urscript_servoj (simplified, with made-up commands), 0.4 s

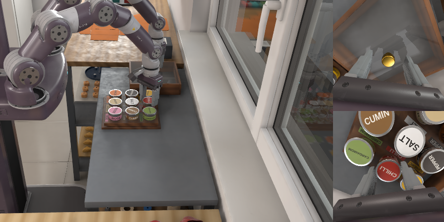R joints -28 42 23 74 1 42 -17, 476 32 66, -1 0 -100, -70 71 1, 54. L joints 13 40 21 77 0 42 -58, 515 294 79, 0 0 -100, 70 71 0, 70. Torso joints 691. Base. Camera 376 -1296 893, 11 83 -55, 99 -9 6
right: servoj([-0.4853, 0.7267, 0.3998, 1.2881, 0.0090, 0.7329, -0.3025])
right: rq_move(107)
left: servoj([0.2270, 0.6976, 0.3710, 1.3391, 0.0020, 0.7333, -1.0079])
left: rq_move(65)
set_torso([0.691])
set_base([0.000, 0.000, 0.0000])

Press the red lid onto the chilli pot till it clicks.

right: servoj([-0.4829, 0.7683, 0.4070, 1.2655, 0.0089, 0.7072, -0.3049])
right: rq_move(134)
left: servoj([0.2273, 0.7152, 0.3735, 1.3275, 0.0020, 0.7227, -1.0082])
set_base([0.000, 0.000, 0.0002])
